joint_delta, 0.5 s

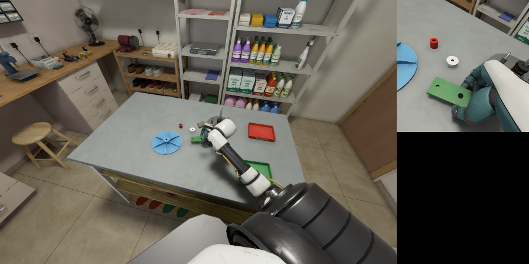R joints 3 30 109 22 -66 47, 492 -353 863, 18 33 -93, 87 -50 0, 20, tips 15 23 124, 14 70 125, 6 45 62, -10 42 56, -22 42 51. Torso joints 358. Base. Head -33 45. Camera 73 -49 1460, 57 -38 -73, -54 -84 1

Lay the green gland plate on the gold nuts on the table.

R504507513502484512512t500491500i500508500m500499506r501498505l500498504 B500500500
